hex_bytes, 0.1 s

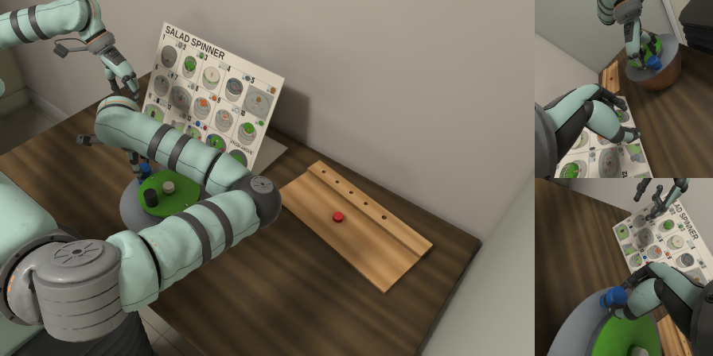R -255 713 682, -3 99 -15, 15 16 98, 19, tips 13 18 104, 13 61 105, 5 37 53. L -315 652 855, 0 100 0, -88 0 48, 24, tips 13 -14 104, 13 -64 105, 6 -36 62. Base. Camera 878, 2 74 68, 100 -3 0

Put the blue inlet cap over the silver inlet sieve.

80180681E8087FD801F54800800800800800800800800800800800800800800800B33800800800800800800800800800800800800
